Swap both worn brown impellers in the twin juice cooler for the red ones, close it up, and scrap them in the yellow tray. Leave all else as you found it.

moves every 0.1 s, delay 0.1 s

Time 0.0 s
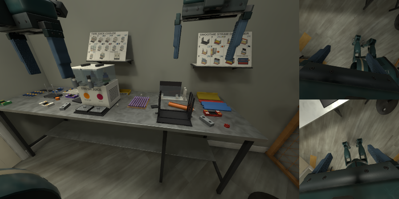C526 R530506318500600500594500466110e562486259 L440513308500600500594500465110e396488254 E520526

hold
E490508
E466526
E440547
E426557
E435550
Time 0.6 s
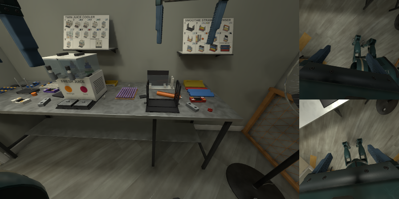C533 R515503322500600500598500481110e556483269 L428510298500600500598500481110e393485238 E511533

E459531
hold
hold
hold
hold
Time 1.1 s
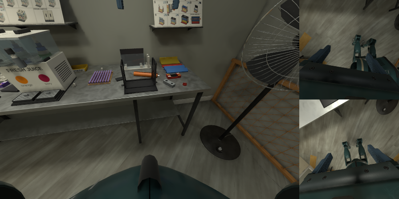C541 R497500325500600500600500500110e547479280 L416507285500600500600500499110e393481219 E500541

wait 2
B501501500
B507504502
B516508505
B525513508
B533518510
B540522512
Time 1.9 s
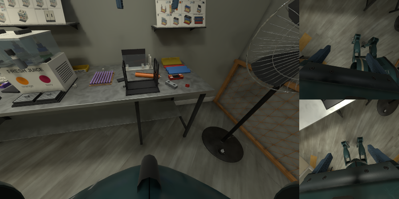C541 R497500325500600500600500500110e547479280 L416507285500600500600500499110e393481219 E500541

B546525514
B551528516
B555530517
B557531518
B558532518
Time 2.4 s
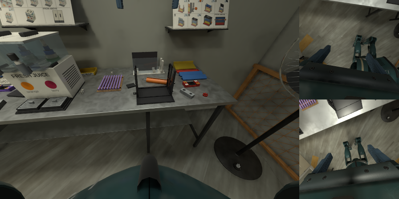C541 R497500325500600500600500500110e547479280 L416507285500600500600500499110e393481219 E500541

B558532518
B554530517
B551528516
B547525515
B541522513
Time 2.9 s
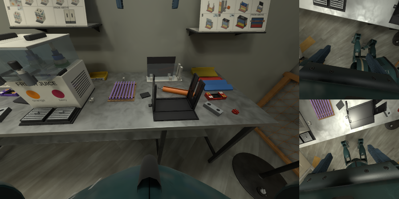C541 R497500325500600500600500500110e547479280 L416507285500600500600500499110e393481219 E500541

B534519510
B526514508
B518510506
B508505503
hold
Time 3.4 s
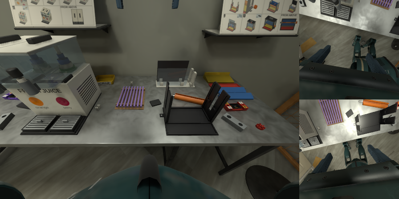C541 R497500325500600499600500500110e547479280 L416507285500600500600500499110e393481219 E500541

hold
hold
hold
hold
hold
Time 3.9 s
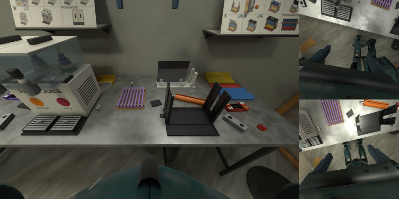C541 R497500325500600500600500500110e547479280 L416507285500600500600500499110e393481219 E500541

R510505500500501500460
R522511500500503500460
R536516499500505500460
R545520499500507500460e551499494
R549522499500507500461e552501491
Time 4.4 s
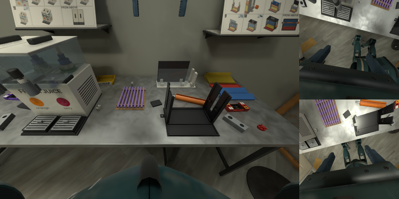C541 R506504324500600500600500496089e559479280 L416507285500600500600500499110e393481219 E500541

R549522499499507500500e549505491
R548522499499507500500e545508490
R549522499500507500500e544511489
R548522499500507500500e541513488
R549523499500507500500e538515487
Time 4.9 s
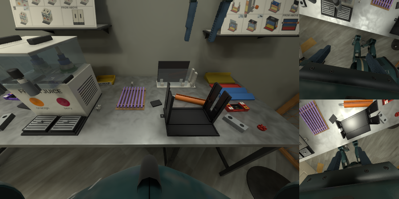C541 R533516324499600500598501482050e586482274 L416507285500600500600500499110e393481219 E500541

R548522499500506500500e535517487
R548522499500507499500e534518486
R548522499499507499500e531519486
R548522499499507500500e529521486
R549523499500507500500e528522484
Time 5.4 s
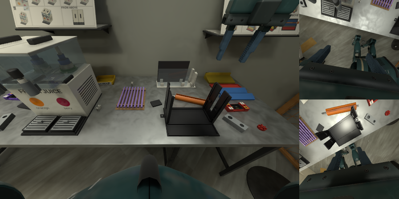C541 R560529324500600500595500469050e606492266 L416507285500600500600500499110e393481219 E500541

R549523499500507500500
R548523499500507499500
R546525499500507499500
R545526499500508500500e520530489
R545528500500508500500
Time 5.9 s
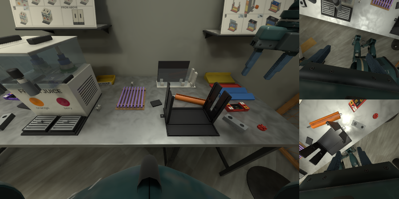C541 R587542323500600500590500456050e621506258 L416507285500600500600500499110e393481219 E500541

R544530500500507499500
R541532499500506499500
R541534499500506500500
R540535499500506500500
R538536500500506499500e507523492
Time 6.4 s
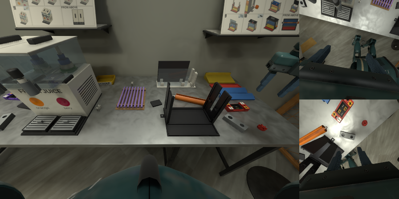C541 R611559323499600500583501444050e629521251 L416507285500600500600500499110e393481219 E500541

R538537500500507499500e506523493
R538537499500507500500
R538537499500507500500
R536536500500507499500
R533535500501507499500
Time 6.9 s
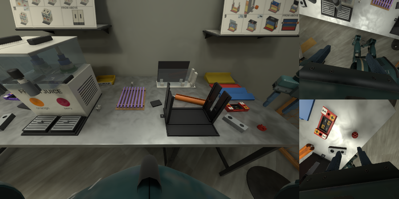C541 R633580322499600500575500434050e632532247 L416507285500600500600500499110e393481219 E500541

R521528500501504500500e501509499
R511521499e501508502
R504511500
hold
hold
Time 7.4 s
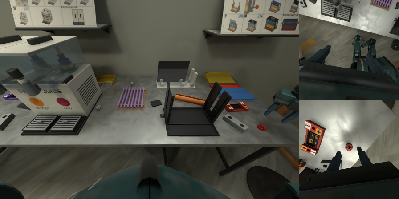C541 R643594322500600500571500430050e632535247 L416507285500600500600500499110e393481219 E500541

hold
hold
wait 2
R496510498
R493521496
R494528496
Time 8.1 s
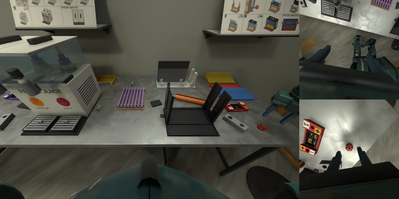C541 R642597321500600500571500430050e632536247 L416507285500600500600500499110e393481219 E500541

R495529497
R497523498
R499516499
R499510500
R500507500
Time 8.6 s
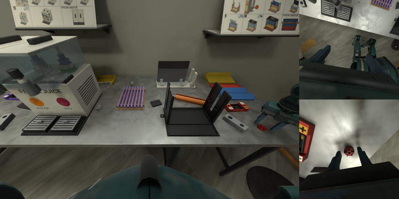C541 R640609320500600500571500430050e632538247 L416507285500600500600500499110e393481219 E500541

hold
R500501500
R500500500500500500460
R500500500500500500460
R500500500500500500460
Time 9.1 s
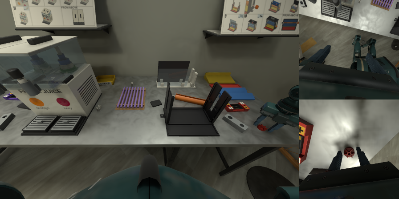C541 R640610320500600500571500430040e632538247 L416507285500600500600500499110e393481219 E500541

R500500500500500500464
hold
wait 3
R500487500
R499473500
R497462499
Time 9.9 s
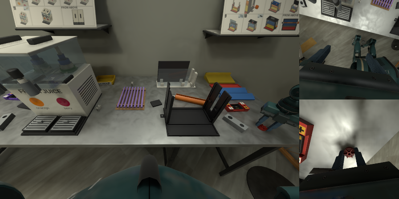C541 R640608320500600500571500430032e632538246 L416507285500600500600500499110e393481219 E500541

R495456498500501499500
R491455497502504497500
R488457496504507494500
R486457495504508494500
R485457495504508494500
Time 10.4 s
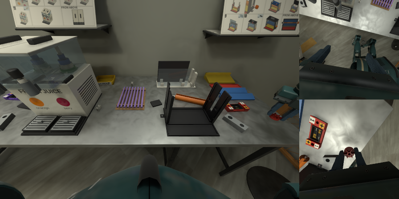C541 R636585319505600504567500426032e633538242 L416507285500600500600500499110e393481219 E500541

R485457495504508494500
R485457495504507495500
R485458495504507495500
R486460495504507495500
R489468496503505495500
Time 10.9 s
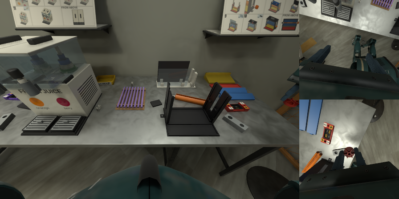C541 R628561316517598511555500416032e633535242 L416507285500600500600500499110e393481219 E500541

R492479497501503497500
R496489499501502499500
hold
R500500500
hold
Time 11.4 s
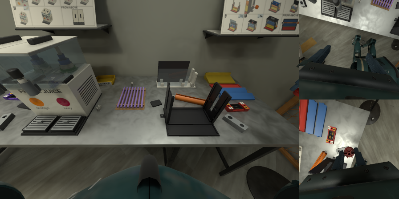C541 R624550315522597513550501413032e632533244 L416507285500600500600500499110e393481219 E500541

hold
B500501500
B501504500
B502507500
B502509500
B503512500
B504515500
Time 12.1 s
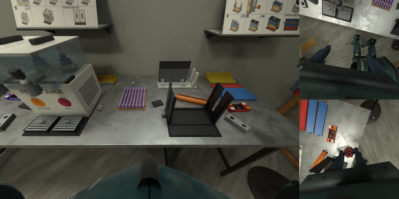C541 R624550315522597513550500413032e633533244 L416507285500600500600500499110e393481219 E500541

B505517500
B505519500
B506522500
B507525500
B508527500
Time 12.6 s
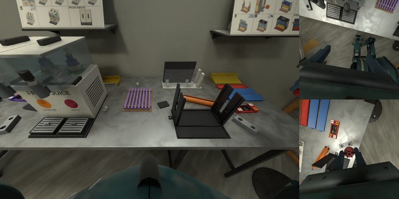C541 R624550315522597513550501413032e632533244 L416507285500600500600500499110e393481219 E500541

B508528500
B508529500
B508531500
B509533500
B510535500
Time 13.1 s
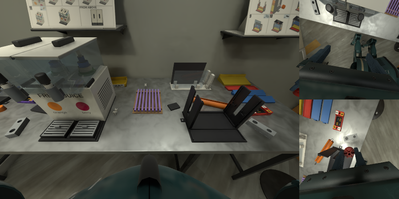C541 R624550315522597513550501413032e632533244 L416507285500600500600500499110e393481219 E500541

B510536500
B510537500
B510538500
B510538500
B510538500
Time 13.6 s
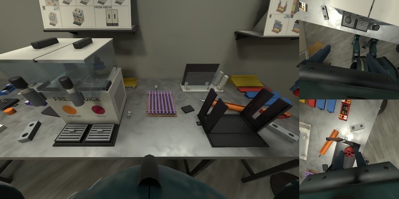C541 R624550315522597513550501413032e632533244 L416507285500600500600500499110e393481219 E500541

B511538500
B511538500
B511539500
B510539500
B510538500
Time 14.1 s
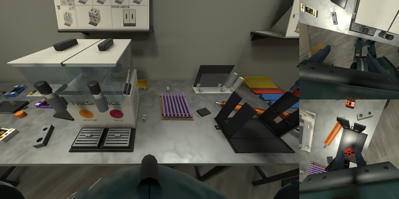C541 R624550315522597513550501413032e632533244 L416507285500600500600500499110e393481219 E500541

B510537500
B510536500
B510535500
B510534500
B509532500
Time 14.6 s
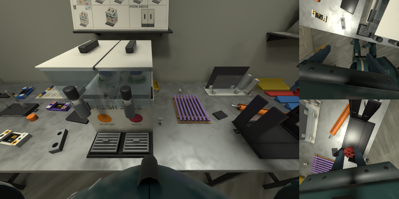C541 R624550315522597513550500413032e633533244 L416507285500600500600500499110e393481219 E500541

B508530500
B508529500
B508527500
R500500500 B507525500
B506523500
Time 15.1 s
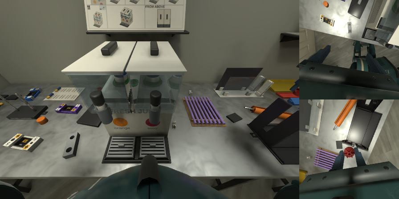C541 R624550315522597513550500413032e633533244 L416507285500600500600500499110e393481219 E500541

B505521500
B505518500
B504515500
B504513500
B503510500
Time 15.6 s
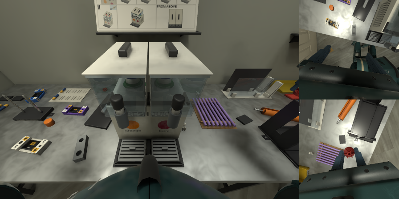C541 R624550315522597513550500413032e633533244 L416507285500600500600500499110e393481219 E500541

B502508500
B501505500
hold
hold
hold
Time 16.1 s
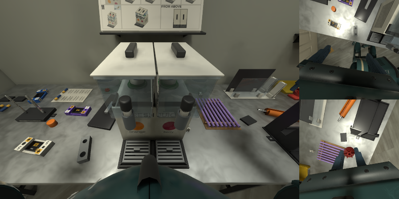C541 R624550315522597513550500413032e633533244 L416507285500600500600500499110e393481219 E500541

hold
hold
R495510496499501502500 L499513499500500500460e487511503
R490522491498503504500 L498527499500500500460e478519503
R485532487498504505500 L497539499500500500460
